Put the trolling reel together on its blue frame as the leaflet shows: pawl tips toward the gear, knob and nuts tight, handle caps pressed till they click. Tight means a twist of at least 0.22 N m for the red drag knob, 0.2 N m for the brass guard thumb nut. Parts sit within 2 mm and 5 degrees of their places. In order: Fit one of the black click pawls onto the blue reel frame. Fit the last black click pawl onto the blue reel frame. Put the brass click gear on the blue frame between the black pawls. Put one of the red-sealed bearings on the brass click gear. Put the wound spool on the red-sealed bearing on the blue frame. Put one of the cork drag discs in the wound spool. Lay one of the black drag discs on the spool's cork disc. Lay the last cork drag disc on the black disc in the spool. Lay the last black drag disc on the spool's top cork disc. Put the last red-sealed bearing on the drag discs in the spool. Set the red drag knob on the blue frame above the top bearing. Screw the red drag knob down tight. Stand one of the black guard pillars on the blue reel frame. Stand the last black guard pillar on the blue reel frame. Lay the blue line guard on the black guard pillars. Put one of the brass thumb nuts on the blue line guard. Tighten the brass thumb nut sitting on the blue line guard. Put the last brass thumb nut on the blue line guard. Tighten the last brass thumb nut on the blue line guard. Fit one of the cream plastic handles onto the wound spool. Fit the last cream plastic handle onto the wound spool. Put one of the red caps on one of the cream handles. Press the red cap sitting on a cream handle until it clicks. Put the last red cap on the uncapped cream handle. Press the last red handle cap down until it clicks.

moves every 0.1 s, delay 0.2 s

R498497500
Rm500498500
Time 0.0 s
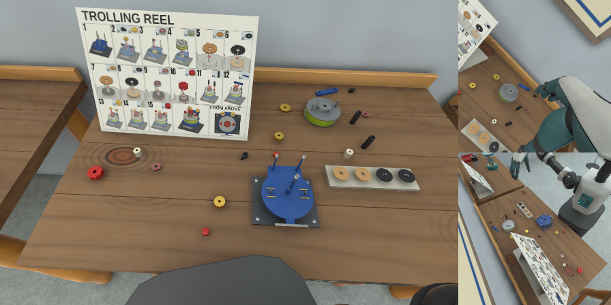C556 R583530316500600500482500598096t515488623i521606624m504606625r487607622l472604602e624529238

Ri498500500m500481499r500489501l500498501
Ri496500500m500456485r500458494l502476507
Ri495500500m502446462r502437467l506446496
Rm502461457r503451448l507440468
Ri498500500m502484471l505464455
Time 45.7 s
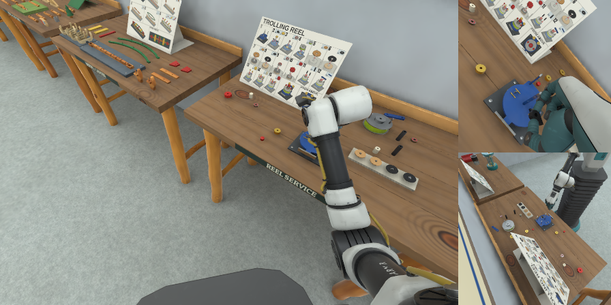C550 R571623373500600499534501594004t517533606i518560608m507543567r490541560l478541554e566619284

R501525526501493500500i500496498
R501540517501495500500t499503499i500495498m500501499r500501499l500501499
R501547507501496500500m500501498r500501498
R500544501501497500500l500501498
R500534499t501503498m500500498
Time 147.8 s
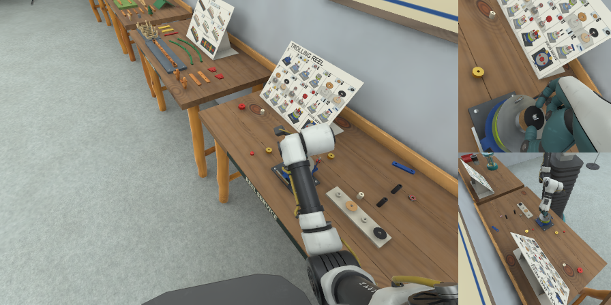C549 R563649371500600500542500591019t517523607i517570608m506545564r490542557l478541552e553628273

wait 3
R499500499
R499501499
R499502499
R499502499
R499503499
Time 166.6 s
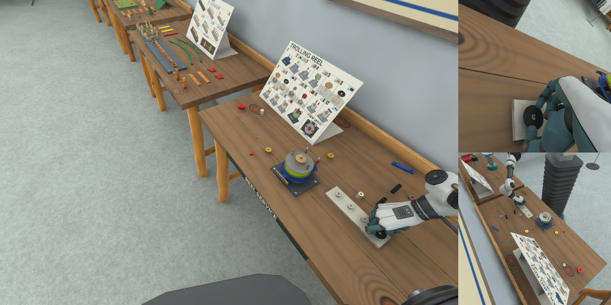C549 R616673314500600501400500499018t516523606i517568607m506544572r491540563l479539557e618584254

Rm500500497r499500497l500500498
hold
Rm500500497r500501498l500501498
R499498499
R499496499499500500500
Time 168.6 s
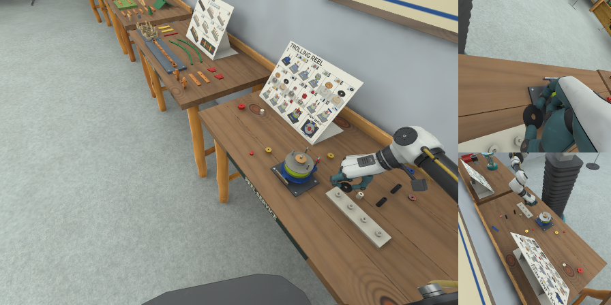C549 R588649343500600500402500518018t517524607i517568608m506545564r490542557l478541552e614589262

R464485537501507500500
R463485537501506500500
R465487535500505500500
R469491530500504500500
R476497524501503499500
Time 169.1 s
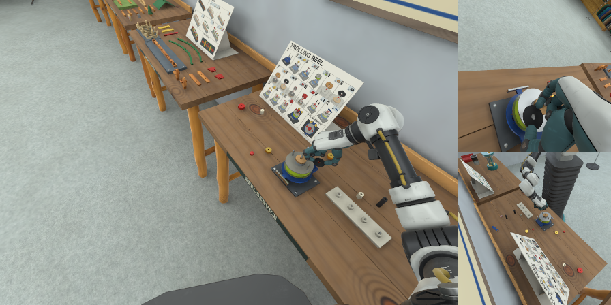C549 R570642362499600500405499530018t517524607i517568608m506545564r490542557l478541552e594606278

R486504513
R494508505
R499507499
Rt499503498r500501500
hold
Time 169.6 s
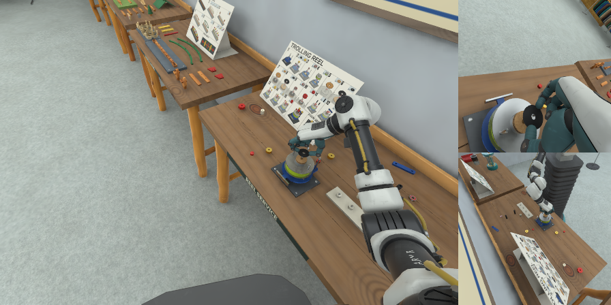C549 R562644371500600500406500533018t517524607i517568608m506545564r490542557l478541552e580610288

hold
hold
R499499499
R500501500
R500502500
R499501500
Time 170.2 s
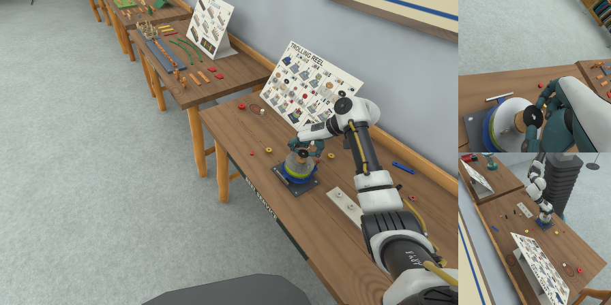C549 R562644371500600500406500533018t517524607i517569608m506545564r490542557l478541552e579610288

R499500499
R499500499
R499501498
R499503498
R499503499
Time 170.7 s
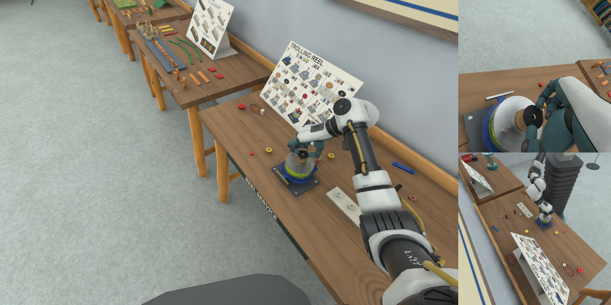C549 R563646371500600500406500533018t517524607i517569608m506545564r490542557l478541552e579611288

R499503499
R499503499
R499502499
R499501499
R499501499
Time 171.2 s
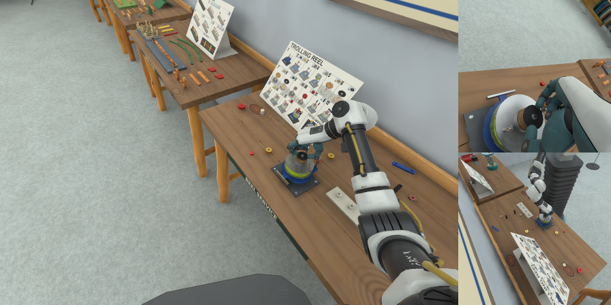C549 R562648371500600500406500533018t517524607i517569608m506545564r490542557l478541552e578611288

R499502498
R499503498
R500503499
hold
R499499499
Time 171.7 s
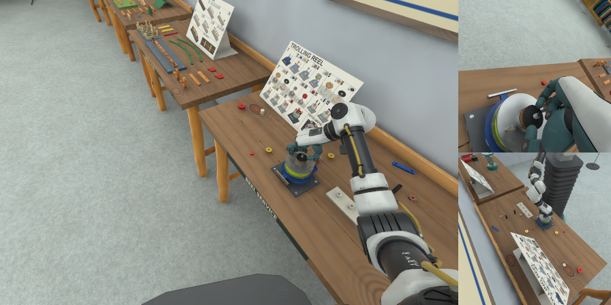C549 R562650371500600500406500533018t516524607i517569608m506545564r490542557l478541552e578612288

hold
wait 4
R500499498
hold
hold
hold
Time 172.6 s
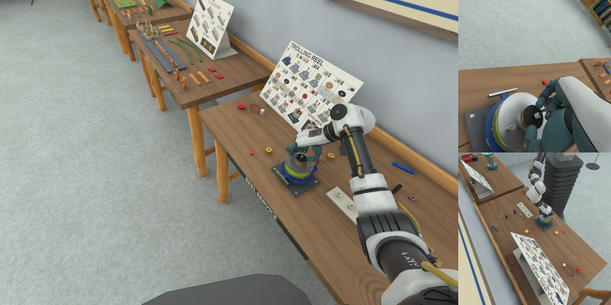C549 R563651371500600500406500533018t516524607i517569608m506545564r490542557l478541552e578612288

R499498499t500502499i501497499
R499497499t500501500i500499500
R499494499t500498500i500502500
R500490498t499496500i499504500
R503481498500503500500t499494500i499507500m500500502r500499501l500500501
R507474497500506500500t500496500i499505500m500499505r500500503
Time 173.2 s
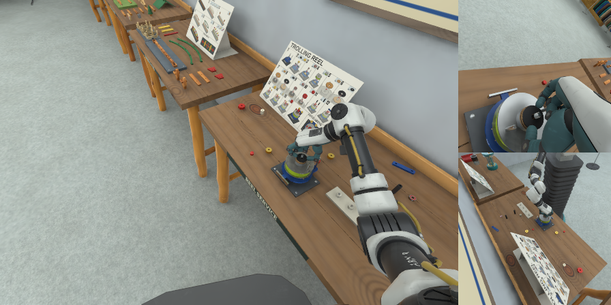C549 R563649371500600500406500533021t516522607i517571608m506545564r490542557l478541552e578611288

R518474494500509500500m500499507r500500504l501498505
R530480491500512500500m500500506r500499503l501498505
R540490488500515500500m500500504r500500502l500500503
R545499487500517500500m500500503r500500502l500500502
R544505487500519500500r500500502l500500502
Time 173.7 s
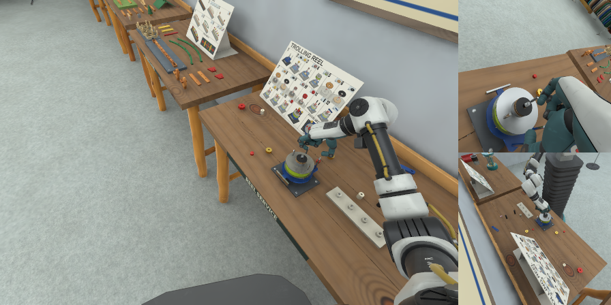C549 R575640368500600500413500550027t516518607i516576608m506544572r490541562l479539557e593606281

R541508488500519501500r500500502
R538510489500519500500r500500502
R538511490500519500500l501500501
R537510490501519500500r500499501
R537510490501519500500r500499501
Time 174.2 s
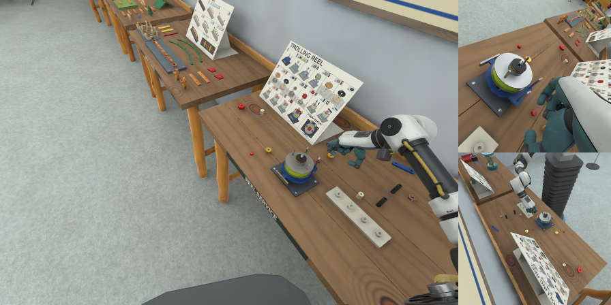C549 R596645363500600500434500575027t516518607i516576608m506544574r490541565l478539559e609595267

R535510490500519499500
R535510490500519499500
R534510490500519500500
R535510490500519500500
R535510490500519500500
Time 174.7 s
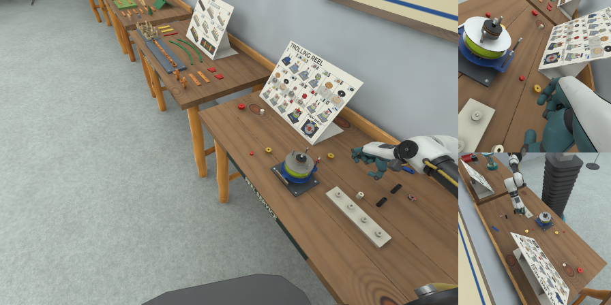C549 R615651358500600500463500593027t516518607i516576608m506544574r490541566l479539560e617584259

R536510490500519499500
R537510489500519499500
R538510489500519499500
R539511489500519500500
R541513488500519500500
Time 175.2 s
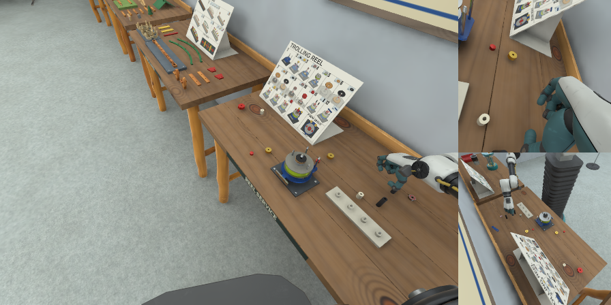C549 R634657354500600500496500600027t516518607i516576608m506544574r490541566l479539560e619580255

R544514488500518499500
R546515488500518499500
R541516488500515499500
R533517490500511499500
R520516493500507499500
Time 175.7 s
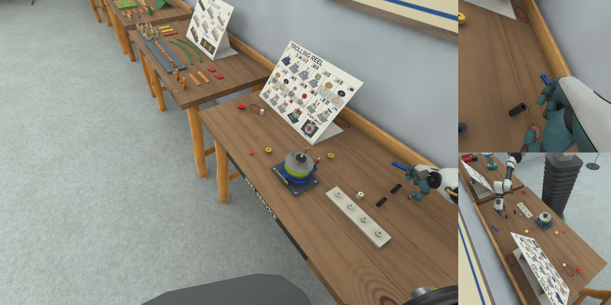C549 R657665348499600500528500596027t516518607i516576608m506544574r490541566l479539560e615589257

R507513497
R500507499
hold
hold
R498497499500500500500
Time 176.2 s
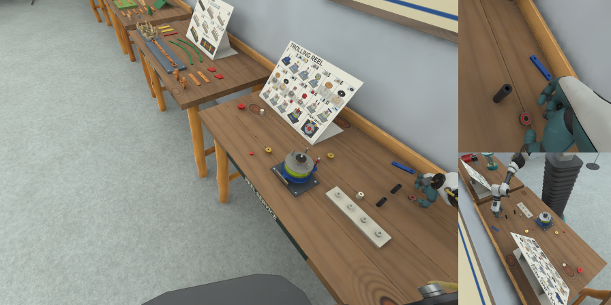C549 R663671346500600500534500594027t516518607i516576608m506544574r490541566l479539560e610595262

hold
hold
R497505500t501505500i501495500
R497512501
R497514500i500495500
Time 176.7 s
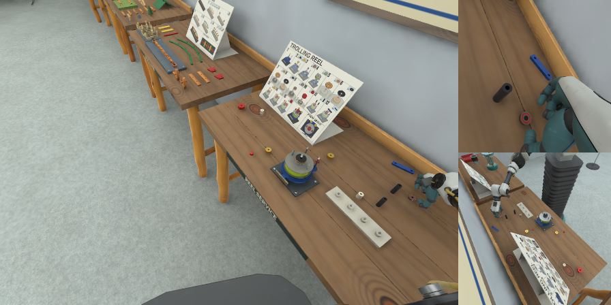C549 R663672346500600500534500594025t516519607i516575608m506544574r490541566l479539560e610596263

R497511500i500498500
R497507499
R497503499t499497500i500499500
R498499498t499500499i500497499m500500498r500500499l500500499
Rt500502499i501496499m500500497r500500497l500500497
